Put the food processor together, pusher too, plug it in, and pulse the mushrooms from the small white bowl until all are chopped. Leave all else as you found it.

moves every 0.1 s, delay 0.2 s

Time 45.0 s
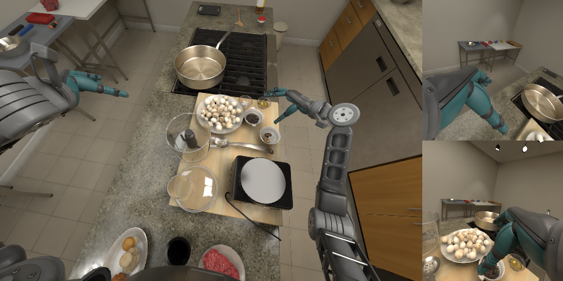C566 R563619337442580516466458585096t515488623i521606624m504606625r487607622e591630230 L429576324542572555583494444096t515512623i521394624m504394625r487393622e356575242

hold
B500498502
B500493507
B500486514
B500478521
B499471528
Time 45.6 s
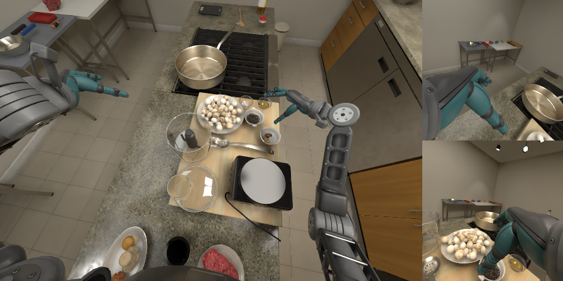C566 R563619337442580517466458585096t515488623i521606624m504606625r487607622e591630229 L429576324542572555583494444096t515512623i521394624m504394625r487393622e356575243

B498464534
B498458540
B496452545
B493447550
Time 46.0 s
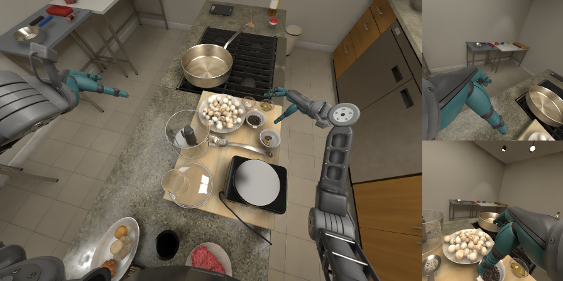C566 R563619337442580516466459585096t515488623i521606624m504606625r487607622e590630229 L429576324542572555583494444096t515512623i521394624m504394625r487393622e355575245

B491441555
B488437559
B484434561
B481433563
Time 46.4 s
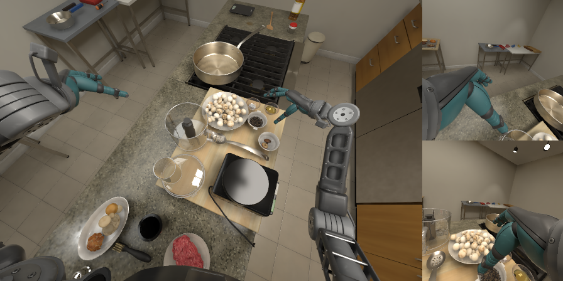C566 R563619337442580516466459585096t515488623i521606624m504606625r487607622e589630229 L429576324542572555583494444096t515512623i521394624m504394625r487393622e354575247

B477432565
B473432566
B470433566
B468436565
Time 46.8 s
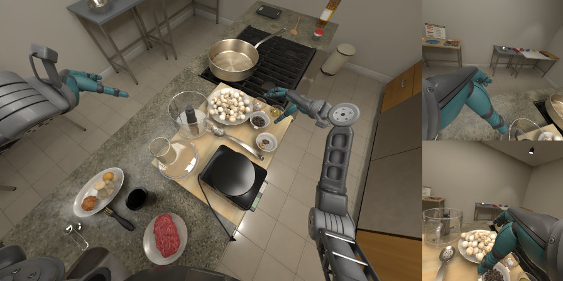C565 R563619337442580516466458585096t515488623i521606624m504606625r487607622e589630230 L429576324543572555583494444096t515512623i521394624m504394625r487393622e354575248

B466440563
B464445560
B464450557
B465454554
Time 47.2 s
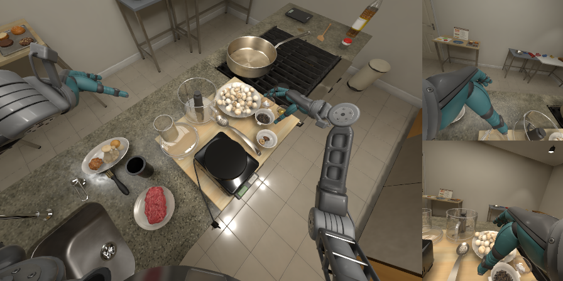C566 R563619337442580516466459585096t515488623i521606624m504606625r487607622e590630230 L429576324543572555583494444096t515512623i521394624m504394625r487393622e355575248

B467460549
B469466544
B472472539
B476477533
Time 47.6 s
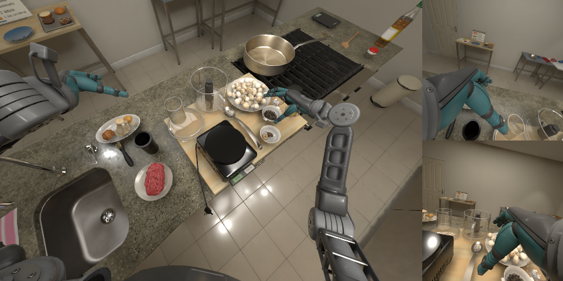C566 R563619337443580516466459585096t515488623i521606624m504606625r487607622e590630230 L429576324543572555583494444096t515512623i521394624m504394625r487393622e356575246

B481482526
B485488519
B490493512
B496496505
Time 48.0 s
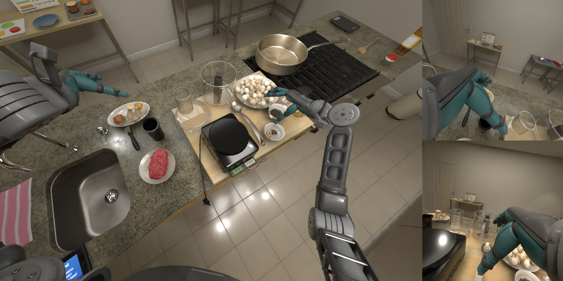C566 R563619337443580516466459585096t515488623i521606624m504606625r487607622e591630230 L429576324542572555583494444096t515512623i521394624m504394625r487393622e356575244

hold
hold
hold
hold
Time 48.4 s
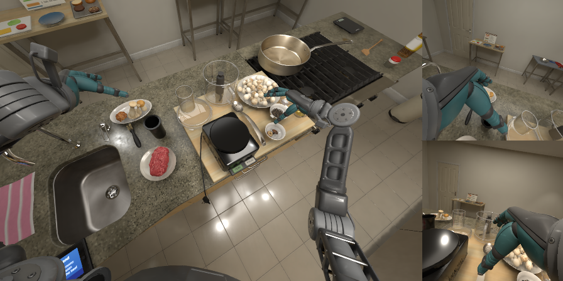C565 R563618337443580517466458585096t515488623i521606624m504606625r487607622e591630230 L429576324542572555583494444096t515512623i521394624m504394625r487393622e356575242

hold
B501501504
B505504517
B511509535
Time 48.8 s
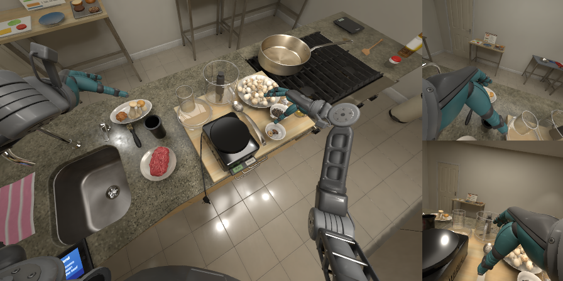C566 R563619337442580517466458585096t515488623i521606624m504606625r487607622e591630230 L429576324542572555583494444096t515512623i521394624m504394625r487393622e356575242

B517513550
B520514558
B520513557
B517510548
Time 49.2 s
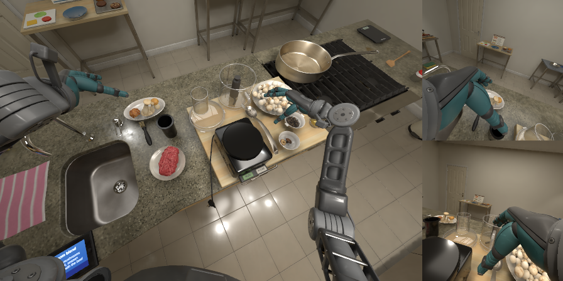C566 R563619337442580516466458585096t515488623i521606624m504606625r487607622e593630226 L429576324542572555583494444096t515512623i521394624m504394625r487393622e358575244

B512506532
hold
hold
hold
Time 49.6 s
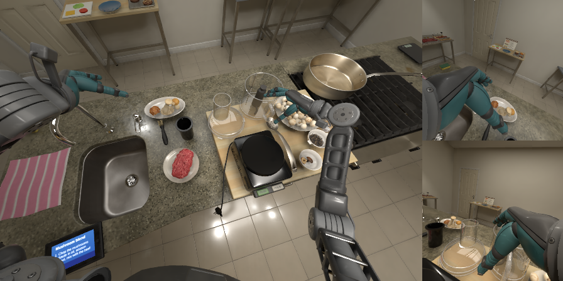C565 R563619337442580516466458584096t515488623i521606624m504606625r487607622e592630229 L429576325542572555583494444096t515512623i521394624m504394625r487393622e357575242

hold
hold
hold
hold
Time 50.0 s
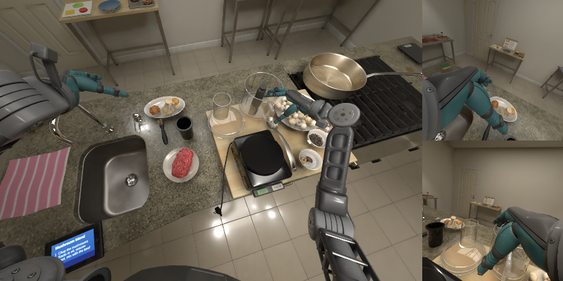C566 R563619337442580517466458585096t515488623i521606624m504606625r487607622e591630230 L429576324542572555583494444096t515512623i521394624m504394625r487393622e356575242

R500498500 L500498500
R500494500e500494500 L500494500e500494500
R500489500e500488500 L500489500e500487499
R500484500e500483500 L500484500e499481499
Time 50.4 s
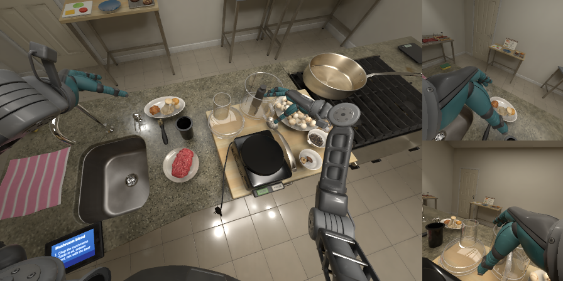C566 R563618337442580516466458585096t515488623i521606624m504606625r487607622e591630230 L429575324542572555583494444096t515512623i521394624m504394625r487393622e356575242

R500480500e500480500 L500480500e501482501
R500474500e501477501 L500474500e502482503
R500473500e501477502 L500473501e502481504
R500477500e500479501 L500477500e501481502
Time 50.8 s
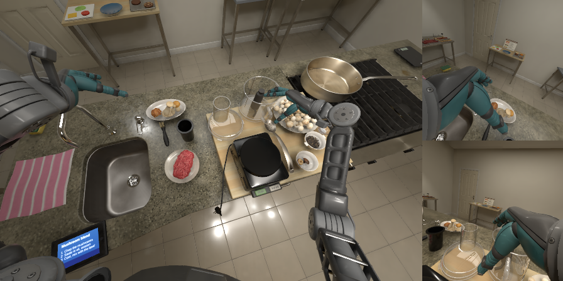C566 R563618337442580516466458585096t515488623i521606624m504606625r487607622e591631230 L429575324542572555583494444096t515512623i521394624m504394625r487393622e357576243

R500479500e500479500 L500480500e500480501
R500479500e500479500 L500479500e500479500
R500480500e500479500 L500480500e500478499
R500480500e500479500 L500480500e500479499
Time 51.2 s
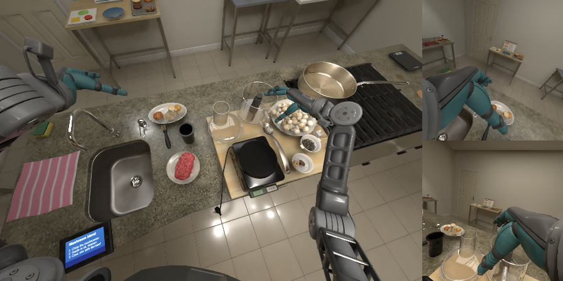C566 R563617337442580517466458585096t515488623i521606624m504606625r487607622e592631230 L429574324542572555583494444096t515512623i521394624m504394625r487393622e357577244

R500479500e500479500 L500479500e500479500
R500479500e500479500 L500479500e500479500
R500480500e500479500 L500479500e500479500
R500480500e500479500 L500479500e500479500
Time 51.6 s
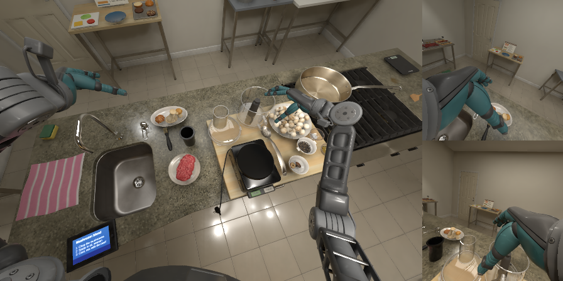C566 R563617337442580517466458585096t515488623i521606624m504606625r487607622e592631230 L429574324542572555583494444096t515512623i521394624m504394625r487393622e357577244

R500479500e500479500 L500479500e500479500
R500479500e500479500 L500480500e500478499
R500479500e500479500 L500479500e500479500
R500479500e500479500 L500479500e500479500
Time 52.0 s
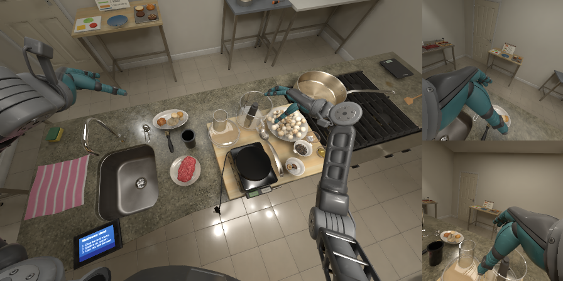C566 R563617337442580517466458585096t515488623i521606624m504606625r487607622e592631230 L429574324542572555583494444096t515512623i521394624m504394625r487393622e357577244

R500479500e500479500 L500479500e500479500
R500479500e500479500 L500479500e500479500
R500481500e500480500 L500481500e499478499
R500485500e499481499 L500485500e498477496
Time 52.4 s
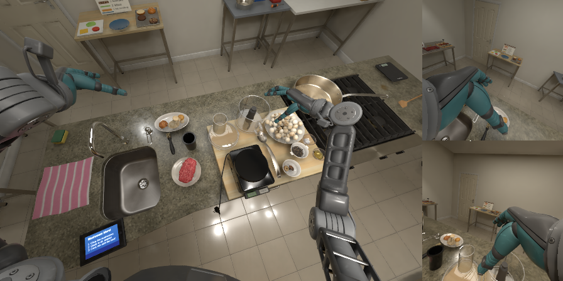C566 R563617337442580517466458585096t515488623i521606624m504606625r487607622e592631230 L429574324542572555583494444096t515512623i521394624m504394625r487393622e357577244

R500491500e499486498 L500491500e498481495
R500496500 L500496500e500489498
L500499500e500499500
Le501500501
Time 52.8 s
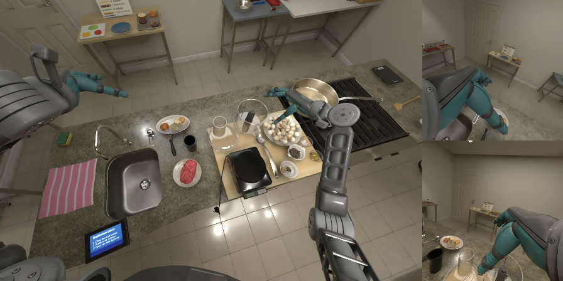C565 R563619337442580517466458585096t515488623i521606624m504606625r487607622e591631230 L429576324542572555583494444096t515512623i521394624m504394625r487393622e356575242

hold
hold
R501505502501500499500t500505501i500495501m500494500r500494500
R503512505502501498500t500512501i500488501m500488500r500488500
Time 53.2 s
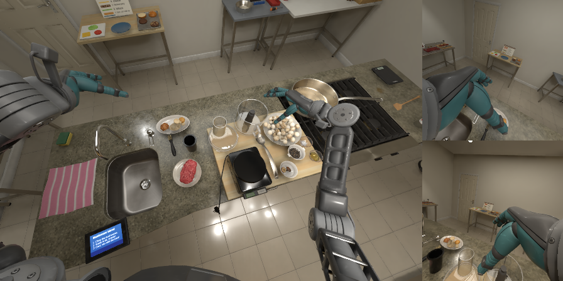C566 R563619337442580517466458585096t515488623i521606624m504606625r487607622e591630230 L429576325542572555583494444096t515512623i521394624m504394625r487393622e356575242

R506522509504501496500i500486501m500488500r500488500
R508531513507501495500t500513500i500488500m500488500r500488500
R510539517508502494500t500512500i500489500m500488500r500488500
R512545519509503493500t500513500i500489500m500488500r500488500
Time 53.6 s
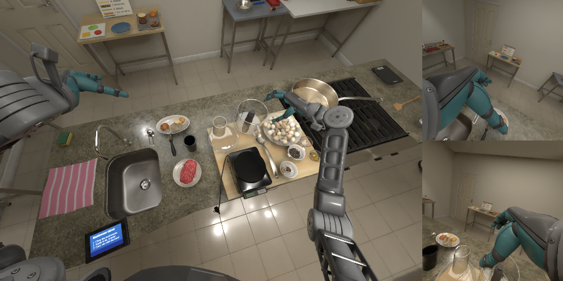C566 R565626340446582521465456583079t515499624i521592626m504594625r488595622e591631229 L429576324542572555583494444096t515512623i521394624m504394625r487393622e356574242

R513547520510503492500t500504500i500499500m500499500r500494500
R513548520510503491500t501514499i500494499m500497499r500495500
R513549520510503491500t500502500i500498500m500499500
R512548520510503492500t501513499i500490499m500494499
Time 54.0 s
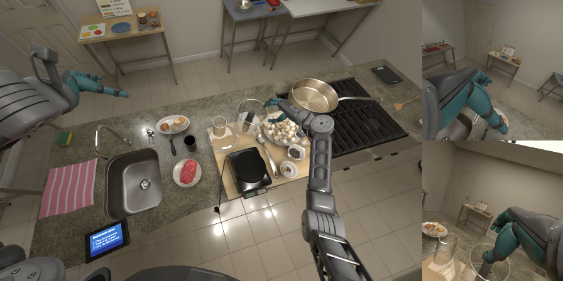C566 R571645349455583534463449578058t515511624i521583626m504585625r488583622e587633229 L429576324542572555583494444096t515512623i521394624m504394625r487393622e356574242

R511542518509502493500t499497500i500499500m500496500
R509535515508502493500
R507525511505502495500m500499501
R504517507503501497500
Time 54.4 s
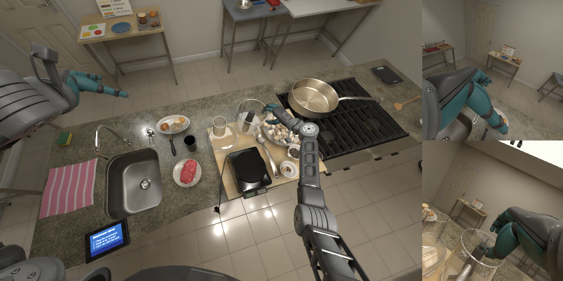C566 R576664358466582547460442571045t515519624i521577625m504580625r488580622e582633233 L429576324542572555583494444096t515512623i521394624m504394625r487393622e356574242

R503507504
R501502501501500499500
hold
hold
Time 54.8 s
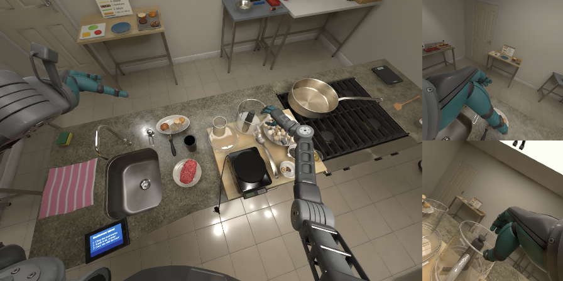C566 R578670360469581550459441570050t515514624i521579625m504579626r488580622e580631237 L429576324542572555583494444096t515512623i521394624m504394625r487393622e356574242

hold
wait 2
R499500499500503500500
R497499497500506500500e500509487
R493500494500510500500e502514478
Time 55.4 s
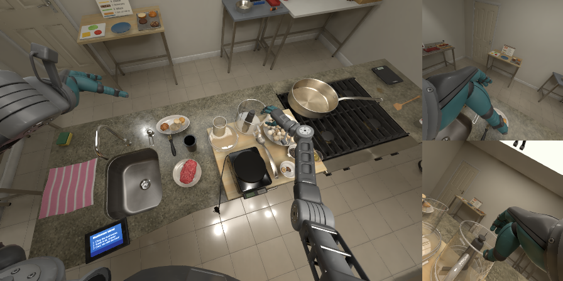C566 R578670360470581551459441570050t515514624i521579625m504579626r488580622e580632237 L429576324542572555583494444096t515512623i521394624m504394625r487393622e356574242

R492501492500513500500
R491507491500513500500
R492514493500511500500
R495523496500506500500e498505492
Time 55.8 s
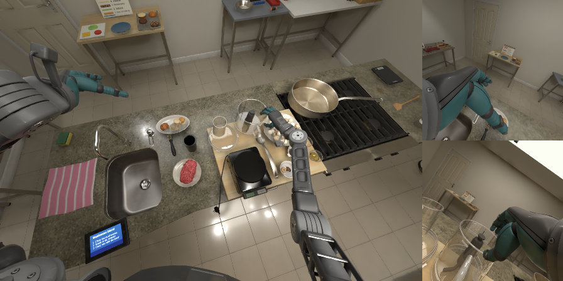C566 R576670358478581554470442575050t515514624i521579625m504579626r488580622e579637228 L429576324542572555583494444096t515512623i521394624m504394625r487393622e356574242

R497530498500503500500e502500499
R501530499e501498504
R499527500e498497507
R497524499t503498501e496498507
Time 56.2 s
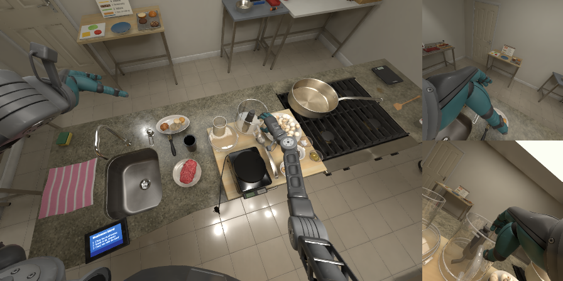C566 R574680357483581556477441578048t513516624i521579625m504579626r488580622e578639224 L429576324542572555583494444096t515512623i521394624m504394625r487393622e356575242

R496517499t505496501
R498507500t505497501
hold
R499501499t504498501
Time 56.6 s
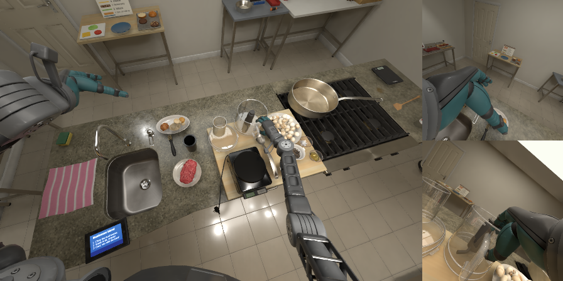C566 R574688357483581556477442578049t513515624i521579625m504579626r488580622e576639227 L429576324542572555583494444096t515512623i521394624m504394625r487393622e356574242

Rt503499500
Rt503499500
hold
hold
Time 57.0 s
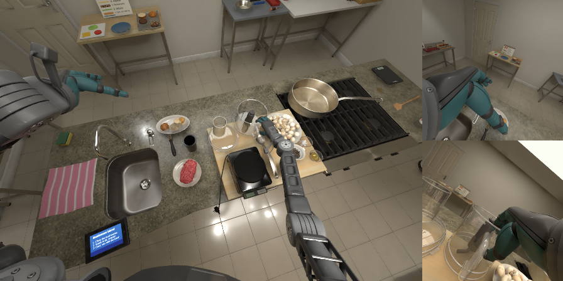C566 R574688356483581556477442578050t516514625i521579625m504579626r488580622e576639227 L429576324542572555583494444096t515512623i521394624m504394625r487393622e356574242

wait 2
Rt500505500i500495500m500495500r500495500
Rt499505500
Rt499505500m500495500r500495500
Rt500505500i500496500m500494500r500495500
Ri500496500m500495500r500495500
Rt501505500i500496501m500494500r500495500
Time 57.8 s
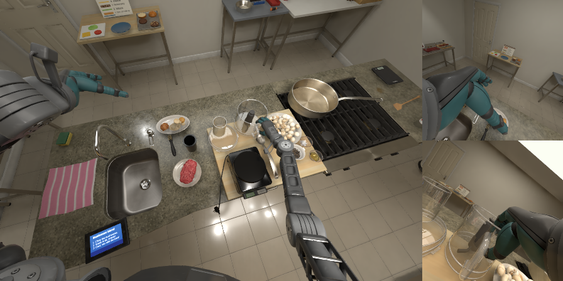C566 R574689356483581556477442578041t514518625i521574625m504574626r488575622e576639227 L429576324542572555583494444096t515512623i521394624m504394625r487393622e356574242

Rt501505500i500496501m500494500r500500499
Rt501506500i500495500m500494500r500501500
Rt501506500i500493500m500494500
Rt501506500i500498500m500494500
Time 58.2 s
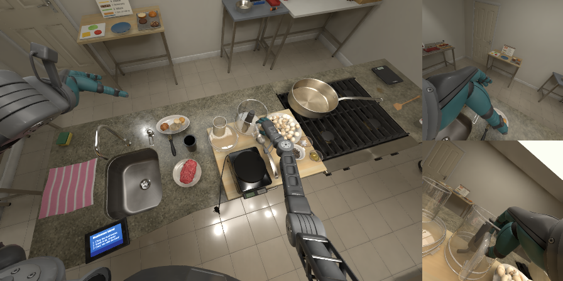C566 R574688356483581556477442578032t514521625i521570626m504566626r488572622e576639227 L429576324542572555583494444096t515512623i521394624m504394625r487393622e356574242

Rt501506499i500499499m500499499
Rt501507499
hold
hold
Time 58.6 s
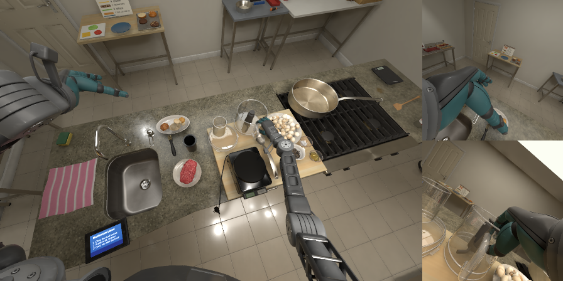C566 R574688357483581556477442578025t514526625i521568626m504563626r488573622e576639227 L429576324542572555583494444096t515512623i521394624m504394625r487393622e356574242

Rt502504500i500501500m500499500
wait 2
Rt502505499i500496500m500497499r500498499
Rt503516495i499490498m500494498r500497499
Rt504527489i499484495m500491496r500495499
Rt504526489i499484495m500491496
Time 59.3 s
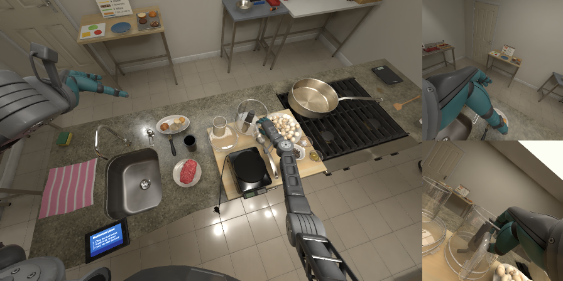C566 R574688356483581556477442578020t514531624i521568625m504564626r488572622e576639227 L429576324542572555583494444096t515512623i521394624m504394625r487393622e356574242

Ri500486495m500492497r500497500
Rt504515493r500497500
Rt504515493i500487496m501492497
Rt504513494i499488496m501493497
R501498499t504516493i499487496m500492497r500497499
